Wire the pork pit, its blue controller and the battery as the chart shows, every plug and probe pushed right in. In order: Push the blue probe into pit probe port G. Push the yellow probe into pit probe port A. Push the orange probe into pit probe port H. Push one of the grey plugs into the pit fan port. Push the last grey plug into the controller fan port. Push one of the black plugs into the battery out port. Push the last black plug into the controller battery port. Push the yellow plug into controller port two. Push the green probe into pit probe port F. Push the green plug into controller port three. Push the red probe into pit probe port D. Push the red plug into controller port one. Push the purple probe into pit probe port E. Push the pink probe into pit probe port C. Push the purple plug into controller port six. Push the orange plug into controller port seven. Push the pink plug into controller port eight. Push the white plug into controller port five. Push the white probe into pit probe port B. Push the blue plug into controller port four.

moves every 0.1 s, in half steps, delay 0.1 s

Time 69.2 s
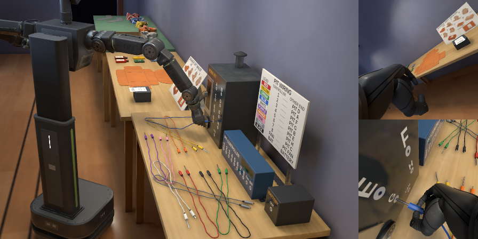C525 R548727728534576556521552417003t514527590i515547591m505538553r492536547l481535542e476629737 L285689878525594524431535437013t514479591i514442591m505463562r491466556l482467550e233623793

R507500503526500505500t502511495i502489493
R507502500542500507500t502513494i502488492
R509500504t502514493i501486491
R508498505503498498500t503516492i501485491
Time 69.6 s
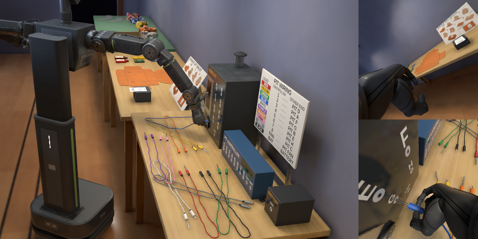C525 R548727729532570564518562424002t514527590i518547591m505538553r492536547l481535542e476633736 L285689878525594524431535437013t514479591i514442591m505463562r491466556l482467550e233623793

R508498505475498494500t503517491i502485490
R507496503460500492500
R509496504i503486491
R509498504499500498500
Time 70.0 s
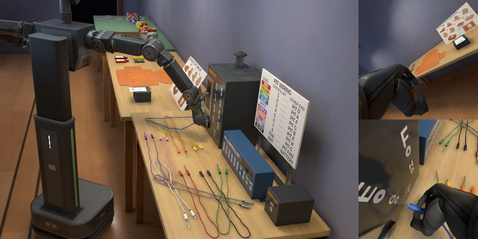C525 R548727728533576556520553417002t513527590i516546591m505538553r492536547l481535542e476630737 L285689878525594524431535437013t514479591i514442591m505463562r491466556l482467550e233623793

R508502502525500503500
R508502502542500507500
R509500504531498505500
R510498505504498500500
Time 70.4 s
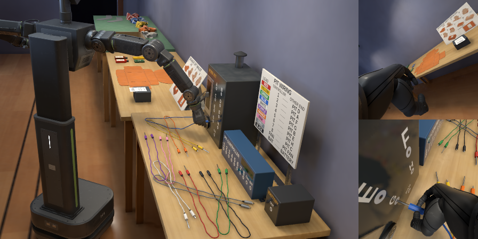C525 R548727729532570564518562424002t513527590i516546591m505538553r492536547l481535542e476634736 L285689878525594524431535437013t514479591i514442591m505463562r491466556l482467550e233623793

R508498502475498494500
R508498502460500492500
R509498504
R511498503499498498500
